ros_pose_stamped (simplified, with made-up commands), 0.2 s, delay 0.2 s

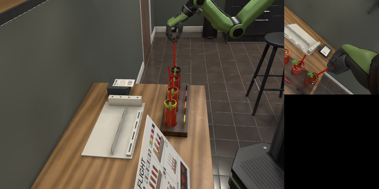R 599 -271 1156, -2 -4 -100, 94 -33 0, 0, tips 16 40 125, 24 53 126, 6 56 126, -10 40 64. Base. Camera 1083 879 1644, -21 -81 -55, -96 28 -6
pose: {position: {x: 0.5985, y: -0.2712, z: 1.1559}, orientation: {x: 0.815, y: 0.580, z: -0.020, w: 0.013}}
gripper: {position: 0.0000}
thumb: {thumb_x: 0.0155, thumb_y: 0.0403, thumb_z: 0.1247}
index: {index_x: 0.0237, index_y: 0.0534, index_z: 0.1256}
middle: {middle_x: 0.0062, middle_y: 0.0563, middle_z: 0.1258}
ring: {ring_x: -0.0096, ring_y: 0.0403, ring_z: 0.0643}
base: {forward: 0.0000, left: 0.0000, turn_left: 0.000}

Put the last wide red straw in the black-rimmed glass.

pose: {position: {x: 0.5931, y: -0.2681, z: 1.0864}, orientation: {x: 0.806, y: 0.591, z: -0.016, w: 0.017}}
thumb: {thumb_x: 0.0152, thumb_y: 0.0435, thumb_z: 0.1241}
index: {index_x: 0.0236, index_y: 0.0531, index_z: 0.1255}
middle: {middle_x: 0.0061, middle_y: 0.0534, middle_z: 0.1246}
ring: {ring_x: -0.0096, ring_y: 0.0402, ring_z: 0.0649}
